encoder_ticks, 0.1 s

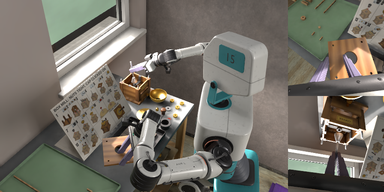R joints 97 82 -88 126 -131 63 -118, 553 -376 175, 82 -10 -56, 13 99 1, 7. L joints 116 42 -105 129 -102 89 111, 443 186 111, 46 18 -87, 41 -91 3, 52. Torso joints 252. Base. Camera 131 1010 1215, 19 -74 -65, -97 -25 0
3147,2978,1046,3483,554,2769,701,7,3368,2520,858,3519,892,3064,3314,52,252,0,0,2048

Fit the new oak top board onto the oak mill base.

3116,3042,1033,3531,471,2676,722,0,3369,2521,859,3521,891,3063,3315,42,252,0,0,2048
